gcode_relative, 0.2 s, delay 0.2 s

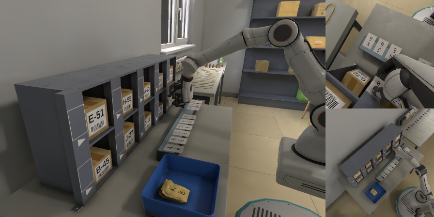R 798 -113 103, 84 -9 -54, -54 -29 -79, 33, tips 22 41 176, 34 95 178, 9 95 178, -14 57 93, -31 56 84. Base. Camera 249 925 485, 48 -80 -36, -85 -52 1

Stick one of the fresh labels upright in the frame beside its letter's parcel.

G91 G1 X0.8 Y-0.5 Z-0.3 A0.0 B0.0 C0.0 S43.0
M100 (thumb) -0.6 -2.5 -0.7
M100 (index) 0.0 0.0 -1.0
